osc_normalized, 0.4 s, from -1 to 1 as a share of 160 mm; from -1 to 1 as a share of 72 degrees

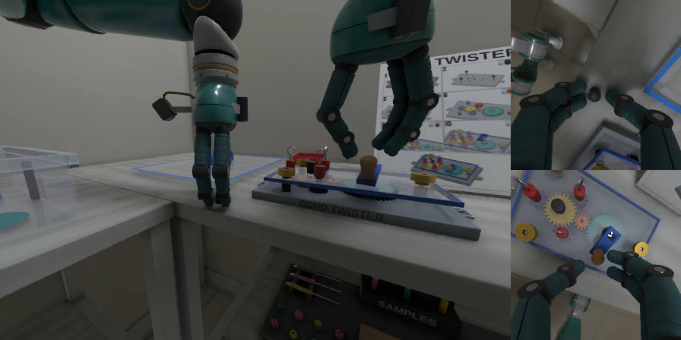R 431 28 91, 28 -4 -96, 47 -87 17, 26, tips 0 -22 146, 12 21 147, -12 21 147. L 374 213 17, -1 0 -100, 89 46 -1, 22, tips 0 20 146, 12 -19 147, -12 -19 147. Base. Head 28 12. Camera 168 44 104, 86 46 -21, 47 -88 0

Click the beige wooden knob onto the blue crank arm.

[0.007, -0.007, -0.031, 0.001, 0.002, -0.007, 0.58, 0.000, 0.000, 0.000, 0.000, 0.000, 0.000, 0.000, 0.000, 0.000, 0.000, 0.000, 0.000, 0.000, 0.000, 0.000, 0.61, 0.000, 0.000, 0.000, 0.000, 0.000, 0.000, 0.000, 0.000, 0.000, 0.000, 0.000, 0.000, 0.000, 0.000]
